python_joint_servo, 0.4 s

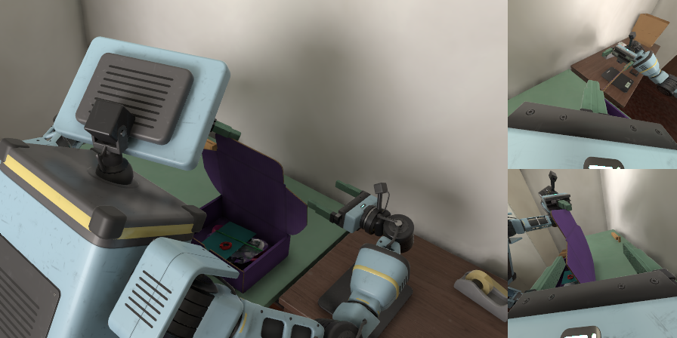R joints 77 36 -23 75 -50 79 -69, 596 -209 250, 6 100 -1, 100 -6 1, 107. L joints 108 46 -59 121 -108 49 22, 536 54 341, 53 -77 -37, -82 -57 -1, 0. Torso joints 376. Base. Camera -308 -692 1000, 65 52 -56, 65 -76 5
right.servo_j([1.341, 0.637, -0.396, 1.301, -0.880, 1.379, -1.200])
right.gripper.move(0.107)
left.servo_j([1.878, 0.801, -1.022, 2.103, -1.881, 0.851, 0.378])
left.gripper.move(0.000)
torso.move(0.376)
base.move(0.000, 0.000, 0.000)

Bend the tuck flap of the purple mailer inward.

right.servo_j([1.347, 0.634, -0.398, 1.293, -0.881, 1.382, -1.200])
left.servo_j([1.657, 0.899, -1.002, 2.253, -2.088, 0.558, 0.424])
torso.move(0.375)
